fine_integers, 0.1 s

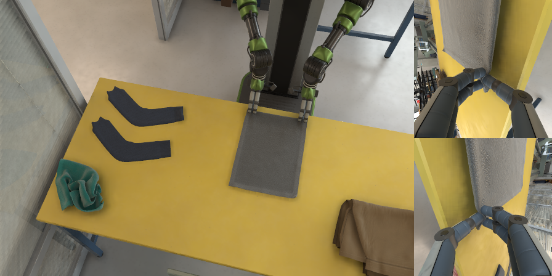R 451 -104 828, 79 0 -61, 61 0 79, 0, tips 0 -7 145, 12 5 146, -12 5 146. L 450 118 829, 79 0 -61, -61 1 -79, 0, tips 0 8 144, 12 -4 146, -12 -5 146. Base. Camera 1405 -36 2328, -45 -14 -88, -23 97 -3
45076,-10365,82764,16716,16771,8245,0,0,-728,14463,1152,501,14616,-1151,468,14613,45005,11756,82875,-16709,16814,-8195,0,0,810,14429,1151,-419,14606,-1152,-457,14553,0,0,0

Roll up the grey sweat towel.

44951,-10361,82710,16710,16800,8229,0,0,2400,12281,1151,-2095,13091,-1151,-2090,13041,44874,11760,82837,-16714,16838,-8182,0,0,-2281,12314,1151,2130,13119,-1151,1933,13164,-1,1,2
